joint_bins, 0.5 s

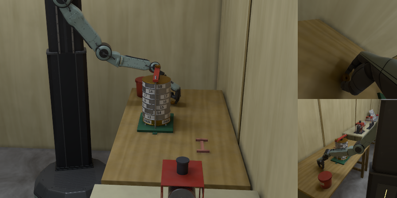R joints -86 29 48 -18 -43 31, 151 675 26, 0 0 -100, 42 91 0, 13, tips 20 33 149, 21 76 150, 8 53 84, -13 49 75. Torso joints 787. Base. Camera 2605 44 985, -92 18 -35, 19 98 0

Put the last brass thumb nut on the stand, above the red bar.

143 120 198 150 71 92 0 128 128 128 128 128 128 128 128 124 128 129 125 128 128 128 128
